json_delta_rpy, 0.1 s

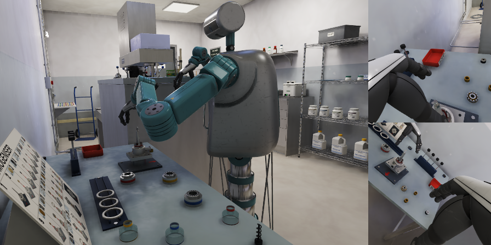R 332 -228 348, 0 0 -100, 70 71 0, 96, tips 15 -12 123, 21 106 124, 4 106 125. L 445 157 207, 0 -46 -89, -100 0 -1, 96, tips 15 12 123, 24 -101 126, 7 -106 125. Base. Camera -109 1109 393, 32 -93 -18, -95 -32 -3

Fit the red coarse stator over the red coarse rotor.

{"left": {"position": {"x": -3.7, "y": 14.9, "z": -9.5}, "rotation": {"roll": 2.4, "pitch": 0.0, "yaw": -1.3}, "grip": 0.84, "thumb": {"thumb_x": 0.0, "thumb_y": -4.0, "thumb_z": -0.3}, "index": {"index_x": 0.0, "index_y": 2.7, "index_z": -0.3}, "middle": {"middle_x": 0.0, "middle_y": 3.5, "middle_z": 0.0}}}
